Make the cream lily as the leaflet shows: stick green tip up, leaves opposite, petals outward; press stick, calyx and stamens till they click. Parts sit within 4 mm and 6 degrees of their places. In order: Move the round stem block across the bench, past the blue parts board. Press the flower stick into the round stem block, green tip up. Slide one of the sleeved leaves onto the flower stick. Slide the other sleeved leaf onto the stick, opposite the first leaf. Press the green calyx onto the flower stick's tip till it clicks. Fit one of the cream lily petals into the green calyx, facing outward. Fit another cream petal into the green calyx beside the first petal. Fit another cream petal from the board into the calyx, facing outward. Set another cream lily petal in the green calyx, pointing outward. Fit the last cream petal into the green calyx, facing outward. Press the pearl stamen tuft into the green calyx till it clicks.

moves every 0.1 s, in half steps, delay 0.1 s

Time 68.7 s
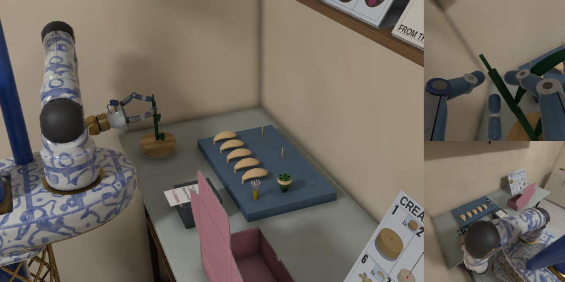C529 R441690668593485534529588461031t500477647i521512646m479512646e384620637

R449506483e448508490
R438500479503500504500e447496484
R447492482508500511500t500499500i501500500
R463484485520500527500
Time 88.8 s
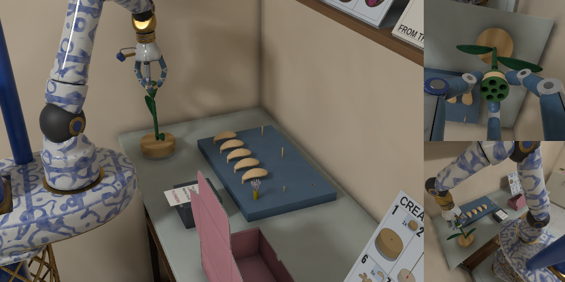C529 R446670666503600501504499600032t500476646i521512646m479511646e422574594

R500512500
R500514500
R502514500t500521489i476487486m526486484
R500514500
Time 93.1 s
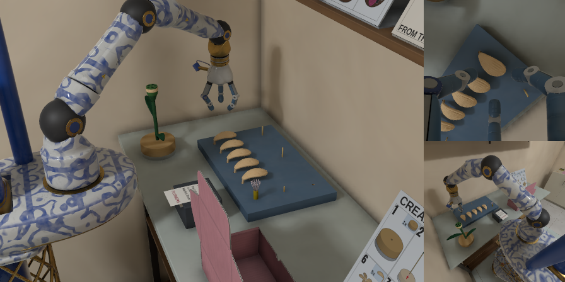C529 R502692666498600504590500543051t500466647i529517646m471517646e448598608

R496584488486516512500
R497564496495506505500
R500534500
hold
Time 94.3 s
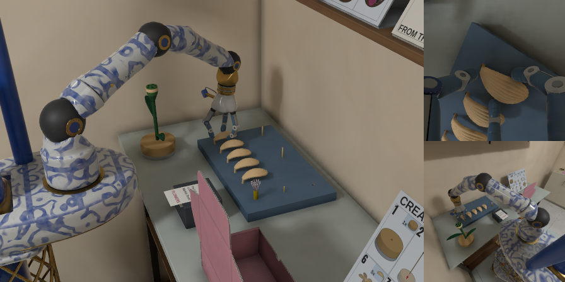C529 R501716664489599497594511532051t500466647i529517646m471517646e456617615

hold
hold
Rt500505500i496498500m504497500
Ri492495500m508495500
Rt500505500i495497500m504498500
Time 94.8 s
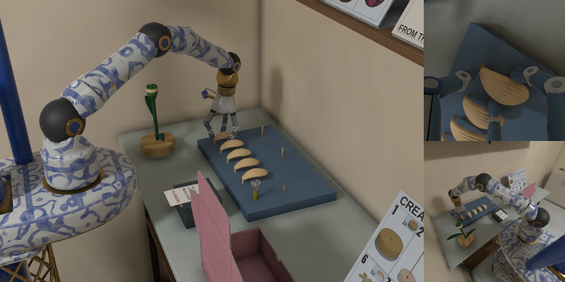C529 R501716664490599497594511532047t500469647i528516646m473516646e456617616

Rt500505500i496498500m504498500
Rt500501500i499500500m501499500
Rt500503498i495497498m506497498
Rt500503498i494496497m507496497
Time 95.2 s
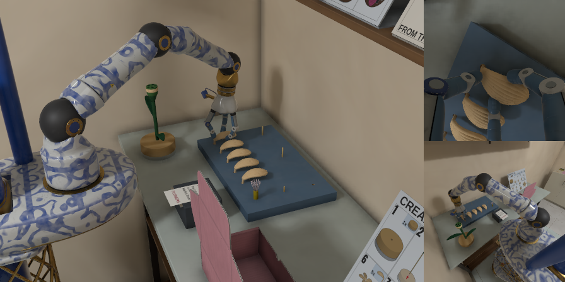C529 R501716664490599497594511532038t500473647i524514646m476513647e456617616

Rt500505499i493496498m508496498
Rm507497498
hold
hold
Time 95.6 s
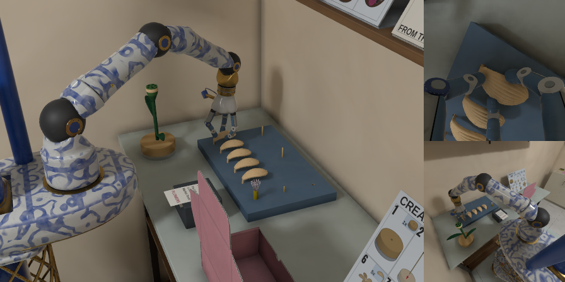C529 R501716664490599497594511532032t500478645i523511646m478511646e456617616

hold
R502488500
R502468500
R502450500
R500440500
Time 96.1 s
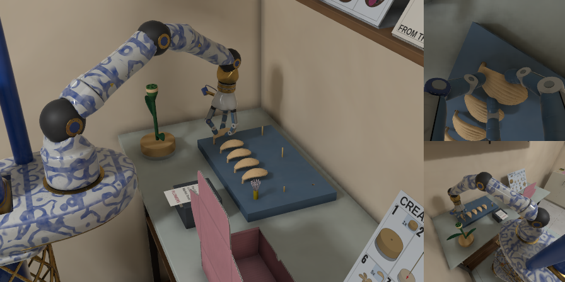C529 R501712664490599497594511532031t500479645i523511646m478510646e456616615

R496430499500504500500
R488416498498510500500
R486404502503524495500
R494396513512544486500
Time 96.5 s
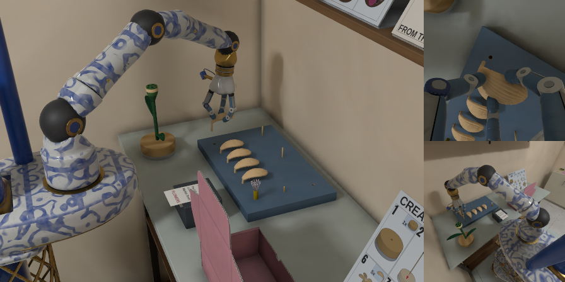C529 R500699664490599498595510529031t500479645i523511646m478510646e453607613

R500390524523558478500
R507388533532562473500
R505384536539562474500
R499382531542562482500
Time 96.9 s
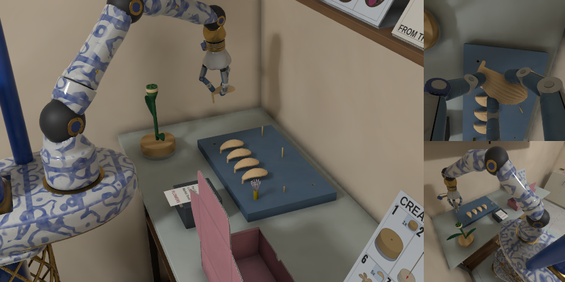C529 R501673670509598519599493487031t500479645i523510646m478510646e441590606

R483386521539560492500
R463398512533556501500
R445424500520550511500
R432454490507542519500
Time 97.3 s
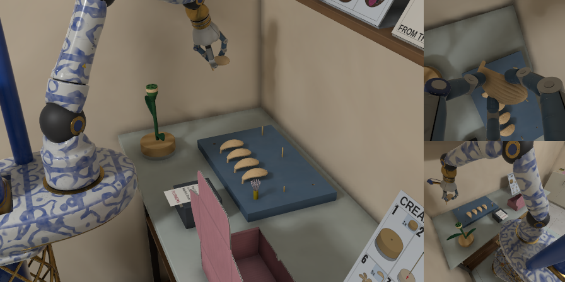C529 R496650674525589537584499446031t500479645i523510646m478510646e427577596

R412476479494542529500
R385486465486550539500
R366492453476556542500
R358500444467560539500
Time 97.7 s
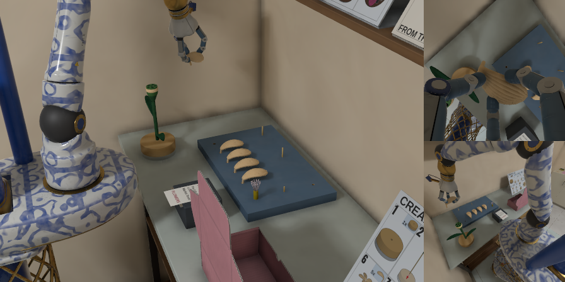C529 R475645668515595527559513421031t500479645i523510646m478510646e416571590

R371506449466550531500
R395510461473528520500
R430520476483510511500
R464536489491500505500
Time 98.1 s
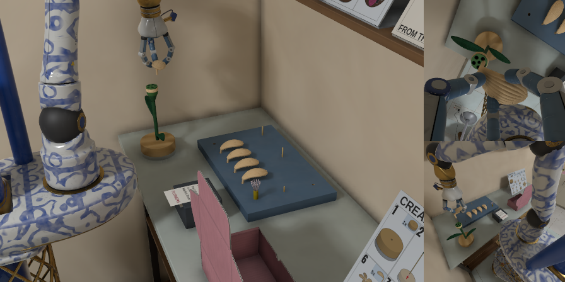C529 R450647658502600507531506405031t500479645i523510646m478510646e409568586

R487536496
hold
R500504498
hold
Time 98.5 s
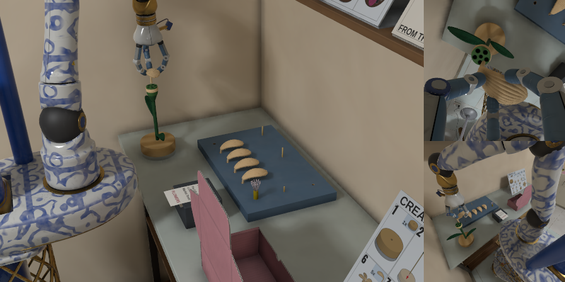C529 R447652657501600505532504405031t500479645i523510646m478510646e409569587

hold
R502508498502500498500
R501514494503500495500
R501516496505498495500
R502514498
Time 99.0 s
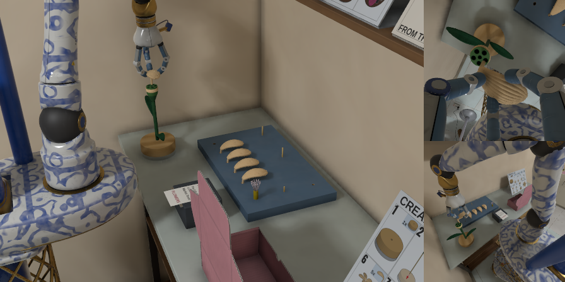C529 R448654657502600506532505405031t500479645i523510646m478510646e409568586

R502516498
R502516500
R500518500
R500522500
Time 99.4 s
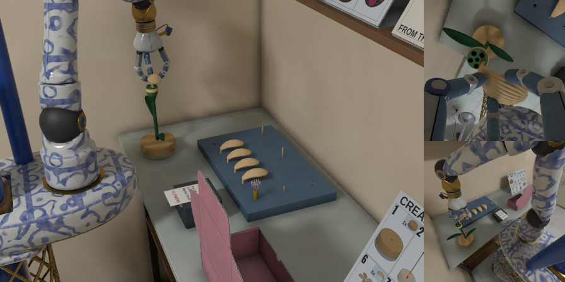C529 R448657657503600507533506406031t500479645i523510646m478510646e409568586

R500524498
R500522498
R500514500
hold
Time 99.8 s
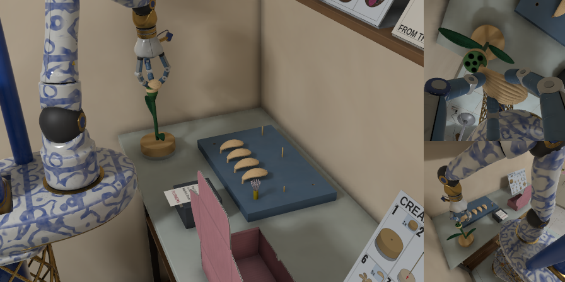C529 R448662657503600507533506406031t500479645i523510646m478510646e409569587

hold
hold
R500500502i497499499m503499499
R498500502i499500500m501500500
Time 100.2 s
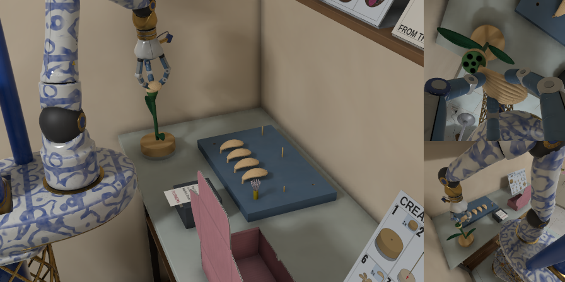C529 R448663657503600507533506406031t500479645i523510646m478510646e409569588

R499500504t500499500i501501500m499501500
R499500504t500498500i501501500m499501500
R499498504t500497500i502501500m498501500
R498492502t500496500i502502500m498502500
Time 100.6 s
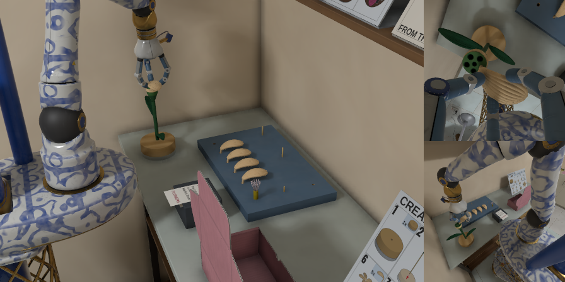C529 R448663658503600507533506406034t500477645i525511646m476511646e409569588

R500480500t500492501i505504500m494504500
R502468498t500492501i504504500m495505500
R505454495t500494501i503503500
R513446492500498498500i501502500
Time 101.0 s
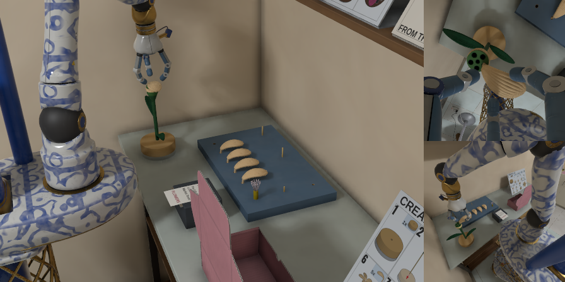C529 R448658657503600507533506406048t500469646i529515646m471515646e409569587

R546454485504484497500t500498500
R582472482507468493500i500501500
R614492493517454481500t500499500
R628506507526446470500
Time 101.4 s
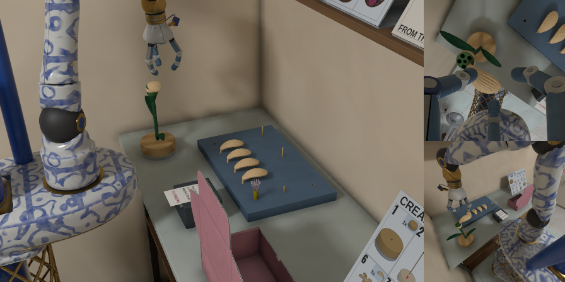C529 R460650655506599512548507412051t500466646i529517646m470516646e410568584

R632520515524442460500
R628534515519442455500
R613552513510444458500
R599564509499444464500
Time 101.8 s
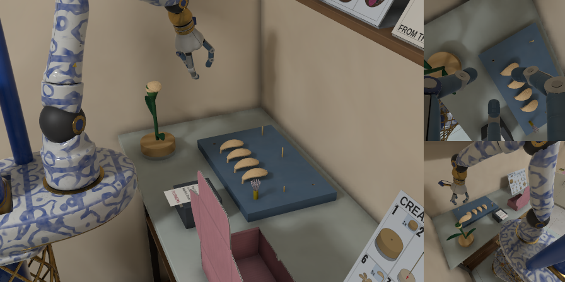C529 R487655658523592531580500441051t500466646i529517646m470516646e417569585

R581578502486444476500
R568588494476444487500e568546548
R552594482468444501500e574558551
R539598474461442512500e582570548
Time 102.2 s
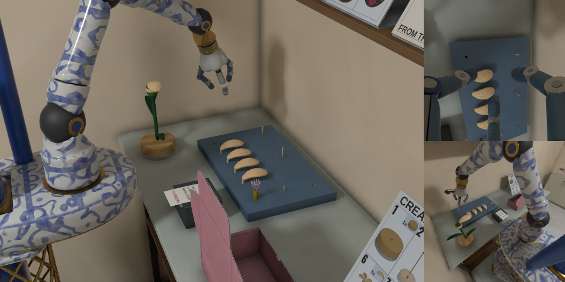C529 R504671658523593529596483478051t500466646i529517646m470516646e430577594

R526600468457440525500
R511600466460442532500
R499600470469454533500
R492598477480466525500
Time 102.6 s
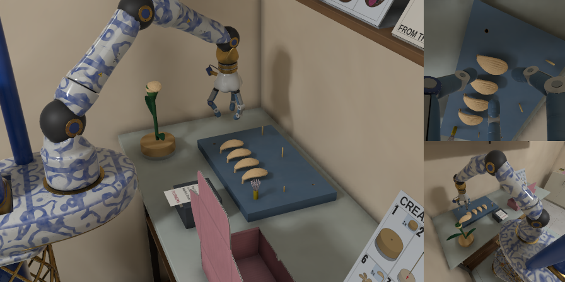C529 R508690652502600507598497518051t500466646i529517646m470516646e448594604

R494582489490482514500
R497560496
R498532498
hold
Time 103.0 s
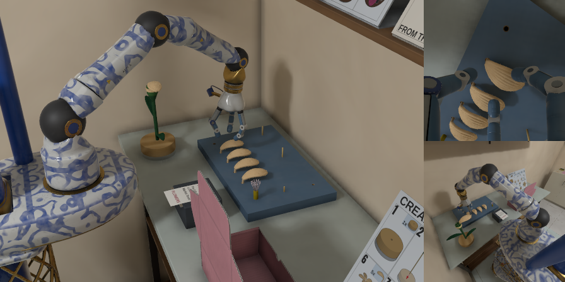C529 R507708649490599495594511533051t500466646i529517646m470516646e456607608

R500500500
R500498500500500500500
hold
R500502500
R500516500
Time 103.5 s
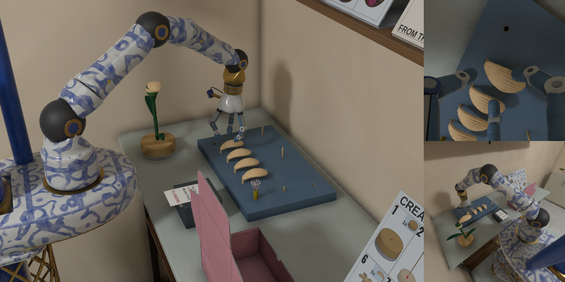C529 R507709648490599495594511533051t500466646i529517646m470516646e456608608

R502532500502502502500
R502536500
R502530500
R498516500
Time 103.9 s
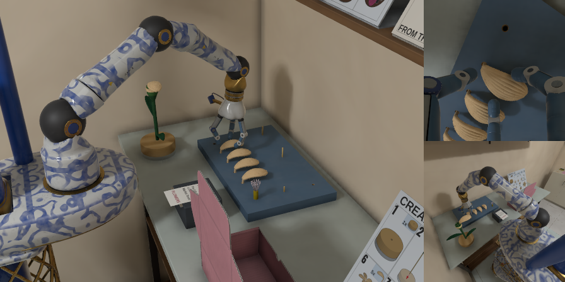C529 R507715648489599496594512532051t500466646i529517646m470516646e458611609

hold
R500500500
hold
Rt500502500i498499500m502500500
Rt500508500i493496500m507497500
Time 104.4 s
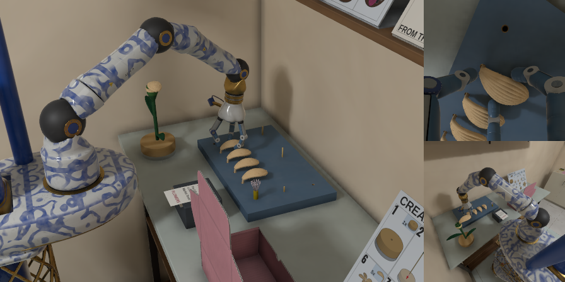C529 R507717649489599496594512533051t500466646i529517646m470516646e459612609

Rt500501500i498499500m502499500
Rt500504499i494497498m506496498
Rt500503500i497499500m503499500
Ri497498501m503498501
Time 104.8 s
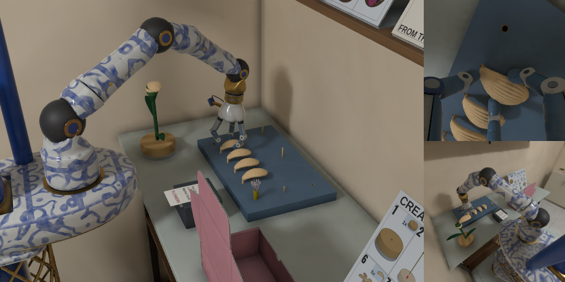C529 R507717649489599496594512533040t500471646i524514646m476514645e459612609

Rt500503501i502501501m498502501
Rt500501500i498499499m502499499
Rt500503498i494497497m506497497
Rt500505498i492495497m508495497
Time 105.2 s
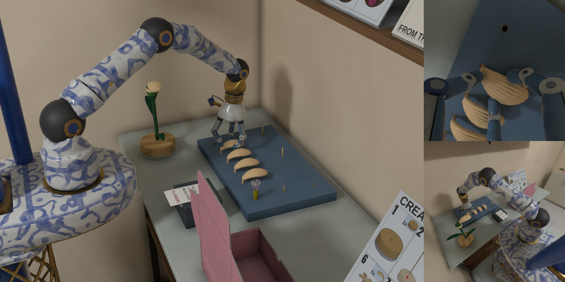C529 R507716649489599496594512533037t500475646i524513646m476514646e459612609

Rt500504499m507496498
hold
hold
hold
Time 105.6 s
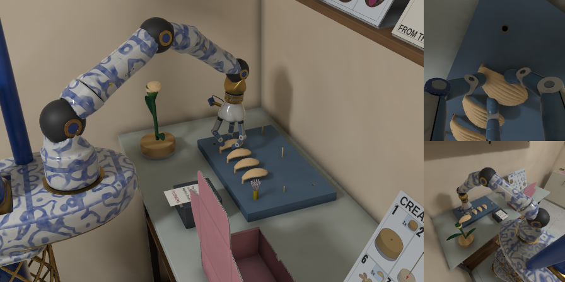C529 R507716649489599496594511533031t500479645i522510645m477511645e459612609

R500496500
R502478500
R502458500
R500444500
R498438502
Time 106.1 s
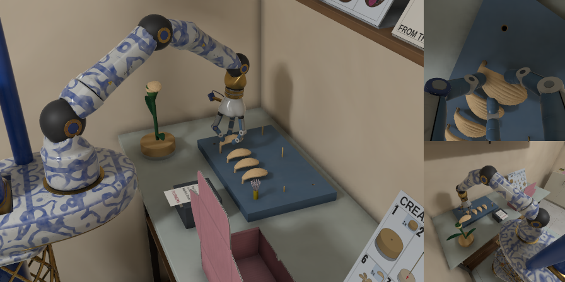C529 R507711649489599497594511532031t500479645i522510645m477510646e458610608

R492424503500502500500
R487410506502504498500
R490400514506506489500
R499396522515510480500
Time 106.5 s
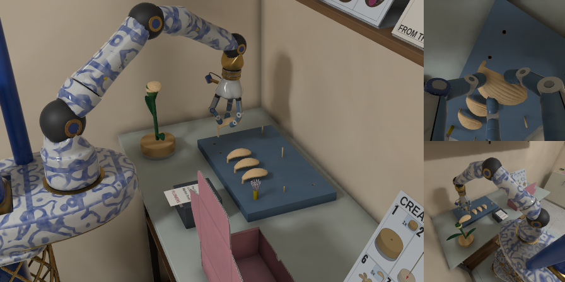C529 R505694650491600498595509531031t500479645i522510645m477510646e453601606

R507392533524512472500
R512388541531512467500
R508386541533512467500
R498384541532512469500
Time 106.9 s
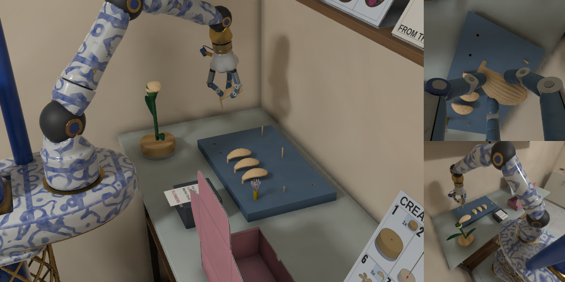C529 R507671658513598517596484522031t500479645i522510645m477510646e442586599

R481390535527512478500
R462400532521510489500
R451426522508508501500
R437452513500508510500
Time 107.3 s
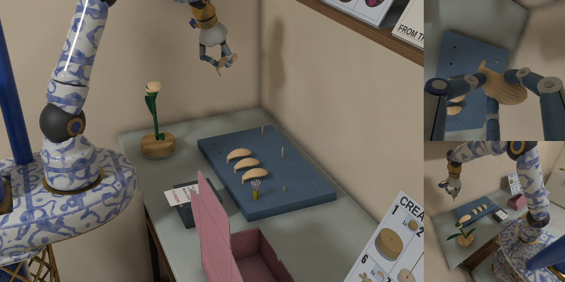C529 R502648665527591533594469510031t500479645i522510645m477510646e429575591

R414468509489508520500
R389474504482508527500
R372482499474510530500
R366490496468510529500
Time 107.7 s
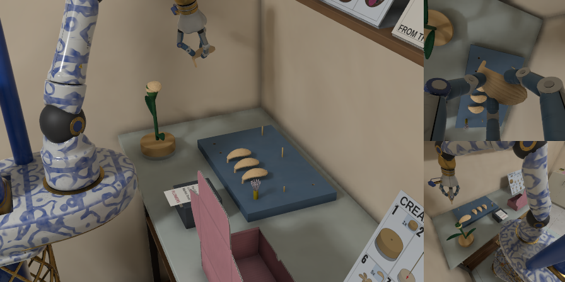C529 R486642666517595526598480506031t500479645i522510645m477510646e422572589

R372500495465508525500
R391508498469506521500
R425524501480504513500
R458540504
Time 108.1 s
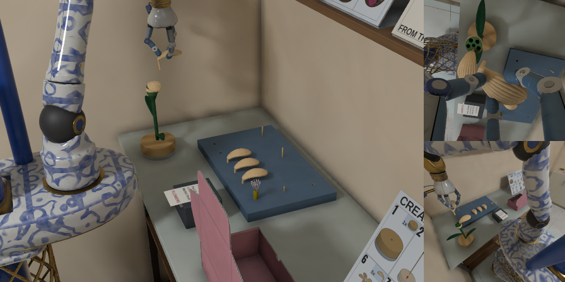C529 R459642664502600505600498502031t500479645i522510645m477510646e417572592

R482548503
R496546501
R500528500
R500510500
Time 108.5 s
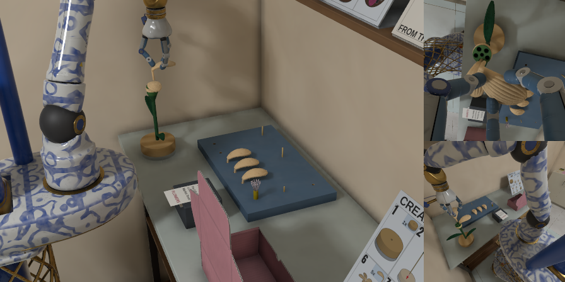C529 R454652665499600500600501501031t500479645i522510645m477510646e417573594

hold
hold
R504506501501498504500
R509512505501498506500
R509516505501498506500
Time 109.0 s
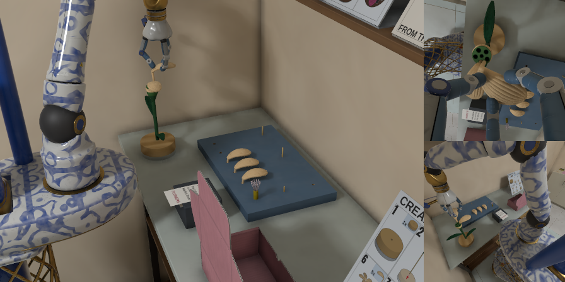C529 R454653665499600501600501502031t500479645i522510645m477510646e418574595

R505516503499498504500
R502516502
R500516502
R500520500
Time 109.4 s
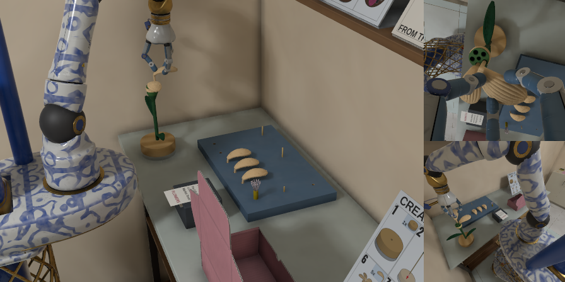C529 R455656666495600500600505503031t500479645i522510645m477510646e420575597

R500522498
R500524500
R500522498
R500514500
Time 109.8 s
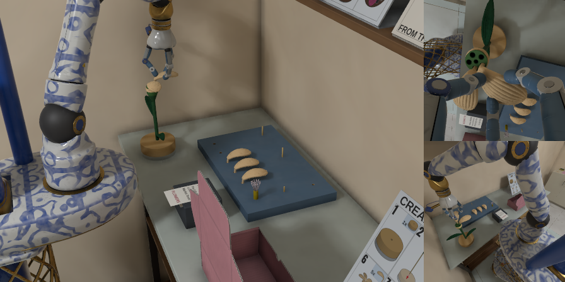C529 R455661666495600500600505503031t500479645i522510645m477510646e420576598

R500504500
hold
hold
R498500500t500499500i495500499m506500499
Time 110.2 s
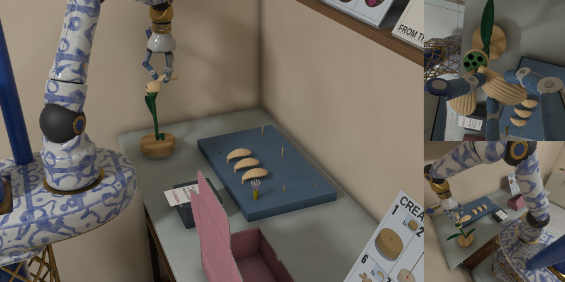C529 R455663666495600500600505503031t500479645i522510645m477510646e420576599

Rt500494501i500503500m501502500
R496500499t500489502i505506501m496505501
R496500499t500489502i507507501m494506501
R496496499m494505501
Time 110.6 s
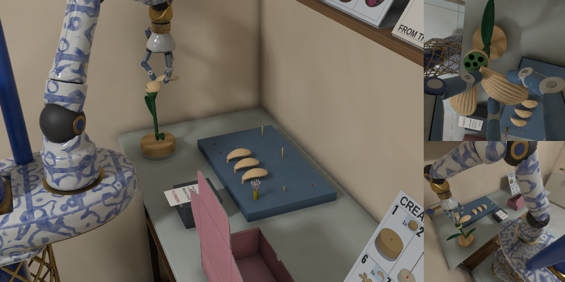C529 R454663666495600500600505503041t500471646i525514646m475514646e420576599

R498490500
R498480500m498501500
R500470500
R508454497
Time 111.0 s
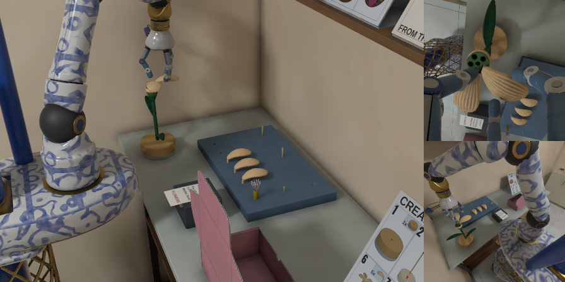C529 R454660666495600500600505503052t500467647i530517647m470517647e420576598

R519444493502500500500
R552454484506496497500
R587476475511494492500
R614498479522490483500
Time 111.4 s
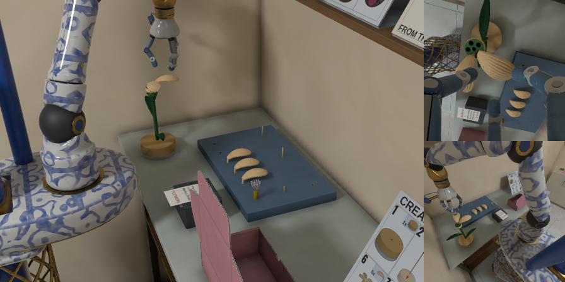C529 R461650664497600503600503505052t500467647i530517647m470517647e420574595

R625512485532490473500
R625524487533490467500
R621536484529490465500
R608552476520490469500
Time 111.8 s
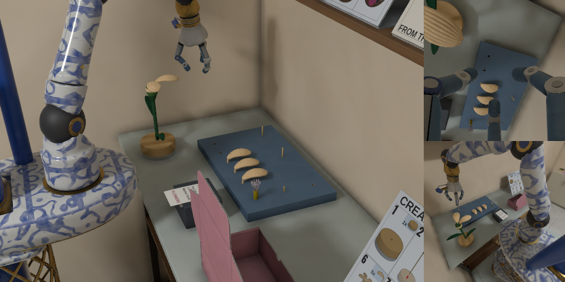C529 R488653661514596523598483511052t500467647i530517647m470517647e425573590

R594564468510490474500
R579574458498490486500e539520514
R565584448488490498500e548530523
R549590438477490511500e560540525
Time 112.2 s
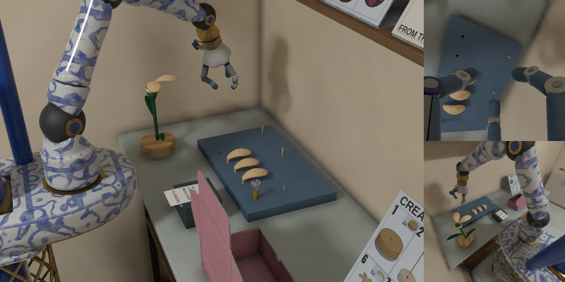C529 R507667654524593528594470518052t500467647i530517647m470517647e432576590

R536592432471490523500e568552524
R520594430466490531500
R508596434467490537500
R498598448473492534500
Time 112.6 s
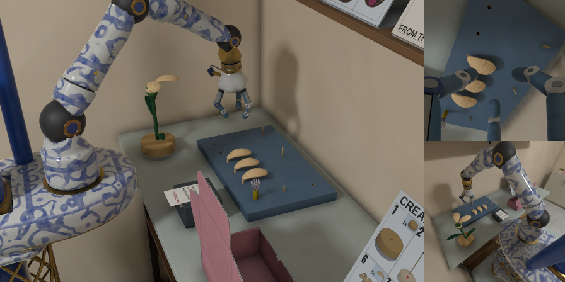C529 R513687639506600508595492530052t500467647i530517647m470517647e446587596

R493598465480494527500
R491584483488496516500
R495564495
R498536498
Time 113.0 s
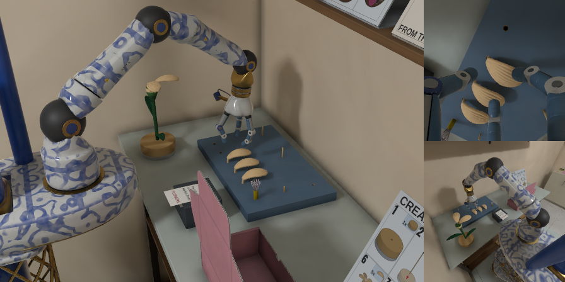C529 R512706633489599495594512533052t500467647i530517647m470517647e458602601

hold
hold
hold
R500514500502500500500
